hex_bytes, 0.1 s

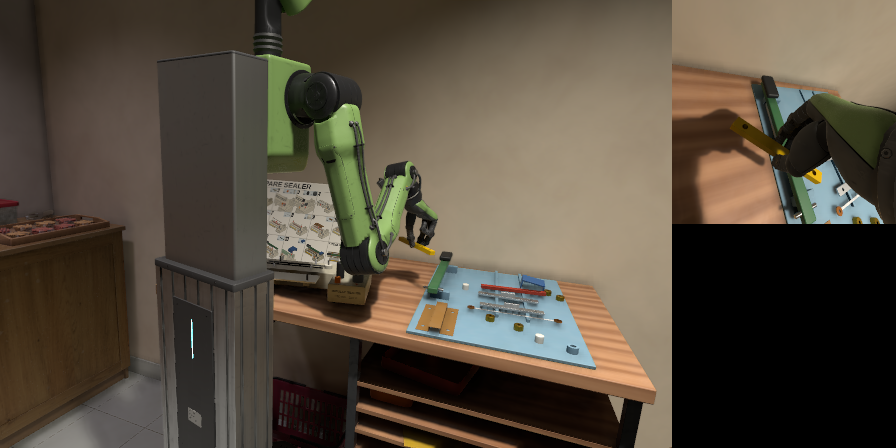R 245 281 1170, -6 100 2, 87 5 49, 12, tips 15 33 124, 23 60 125, 6 60 125, -10 43 56. Base. Camera 1235, 1 20 98, 100 -4 0

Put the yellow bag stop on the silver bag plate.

83A79A7997D27C6747FFF800800800800800800800800800800800800800800800
